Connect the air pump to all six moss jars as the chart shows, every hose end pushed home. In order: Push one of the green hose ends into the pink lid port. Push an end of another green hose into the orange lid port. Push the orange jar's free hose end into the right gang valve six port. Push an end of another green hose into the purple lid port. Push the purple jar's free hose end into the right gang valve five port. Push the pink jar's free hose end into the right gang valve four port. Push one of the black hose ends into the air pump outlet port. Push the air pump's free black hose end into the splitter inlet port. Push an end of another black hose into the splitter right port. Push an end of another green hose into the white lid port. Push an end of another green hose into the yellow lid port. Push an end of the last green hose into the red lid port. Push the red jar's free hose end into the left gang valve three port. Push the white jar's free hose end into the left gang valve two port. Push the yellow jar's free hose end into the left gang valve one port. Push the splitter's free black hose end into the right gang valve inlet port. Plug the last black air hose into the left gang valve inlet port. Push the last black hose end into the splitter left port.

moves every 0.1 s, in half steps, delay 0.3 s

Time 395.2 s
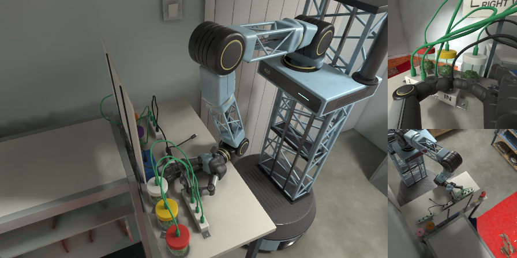C543 R497696384432508427427500568005t500483658i530594676m500512660r470594676e516581414

hold
hold
hold
hold
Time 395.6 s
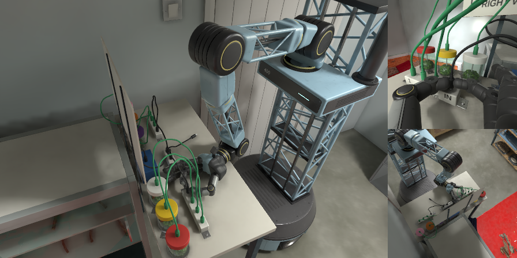C543 R497697384432508427427500568005t500483658i530594676m500512660r470594676e516581414

hold
hold
R502506501
R501510503
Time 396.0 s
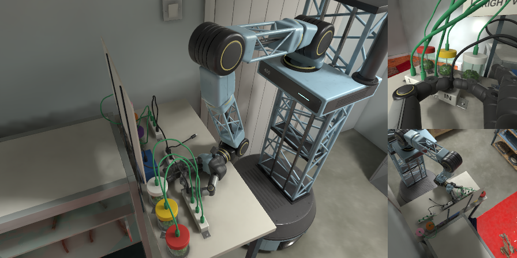C543 R497697384432508427427500568005t500483658i530594676m500512660r470594676e516581414

R501514503
R501516503
R502518501
R502518501
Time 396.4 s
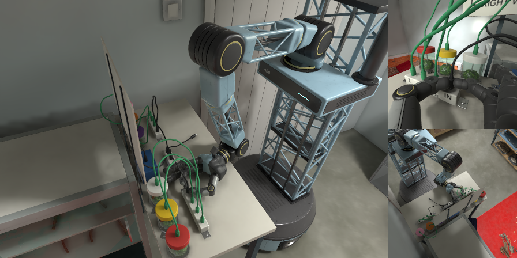C543 R497697384432508427427500568005t500483658i530594676m500512660r470594676e516581414

R501516503
R502516501
hold
hold
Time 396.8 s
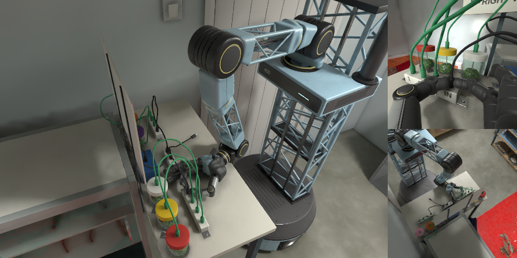C543 R497699384432507427427500568005t500483658i530594676m500512660r470594676e515583414

R502504501t500512492m500480487
R500494500t500504498m500493497e505490497
Rt500499500m500500501e506490496
R500494500m500501500
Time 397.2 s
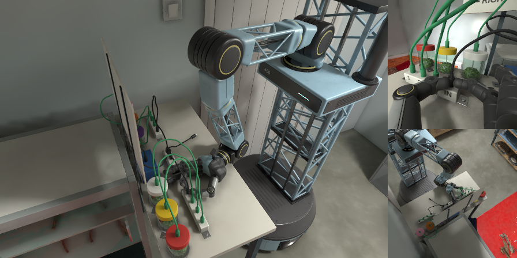C543 R497699384432507427427500568005t500483658i530594676m500512660r470594676e515584414

Rt500499500
Rt500498500m500501499
Rt500496500i500502499m500504500r500502499
Rt500495500m500505500
